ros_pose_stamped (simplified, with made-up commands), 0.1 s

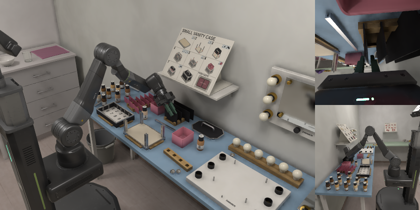R 611 -207 71, -4 -75 -66, 100 -5 0, 18. Base. Camera -386 -1127 908, 60 63 -50, 73 -69 0
pose: {position: {x: 0.6109, y: -0.2067, z: 0.0708}, orientation: {x: 0.658, y: 0.629, z: -0.301, w: 0.285}}
gripper: {position: 0.0176}
base: {forward: 0.0000, left: 0.0000, turn_left: 0.000}

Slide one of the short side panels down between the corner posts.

pose: {position: {x: 0.6109, y: -0.2067, z: 0.0709}, orientation: {x: 0.658, y: 0.629, z: -0.301, w: 0.285}}
gripper: {position: 0.0000}
